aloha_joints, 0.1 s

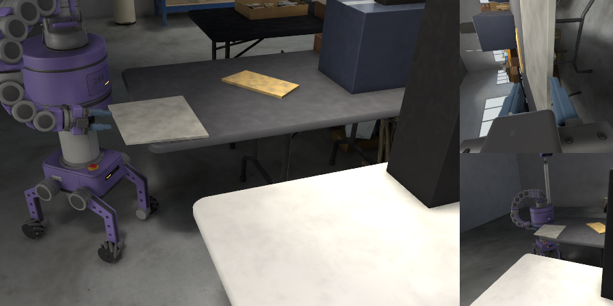R joints 46 26 29 21 26 28 -83, 348 -235 35, 66 72 -22, -5 -25 -97, 40. Torso joints 36. Base. Camera 1251 -1426 780, -30 80 -52, 93 36 2
[0.800, 0.451, 0.498, 0.369, 0.459, 0.485, -1.444, 0.43, 0.036, 0.000, 0.000, 0.000]

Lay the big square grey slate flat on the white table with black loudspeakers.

[0.743, 0.512, 0.496, 0.327, 0.595, 0.564, -1.454, 0.43, 0.036, 0.000, 0.000, 0.000]
